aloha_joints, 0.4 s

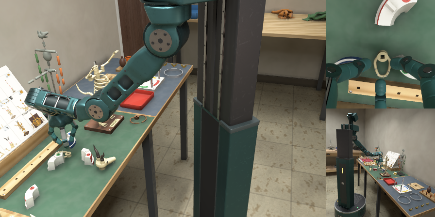R joints 42 37 59 -39 -109 -77, 385 -366 850, 0 0 -100, 90 44 0, 36, tips 0 -26 152, 23 13 153, -23 13 152. Torso joints 704. Base. Camera 420 764 1592, -33 -80 -50, -91 41 -4
[0.736, 0.648, 1.028, -0.684, -1.894, -1.338, 0.24, 0.000, -0.026, 0.152, 0.023, 0.013, 0.153, -0.023, 0.013, 0.152, 0.704, 0.000, 0.000, 0.000]

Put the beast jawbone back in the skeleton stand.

[0.730, 0.654, 0.966, -0.671, -1.856, -1.295, 0.24, 0.000, -0.026, 0.152, 0.023, 0.013, 0.153, -0.023, 0.014, 0.153, 0.704, 0.000, 0.000, 0.000]
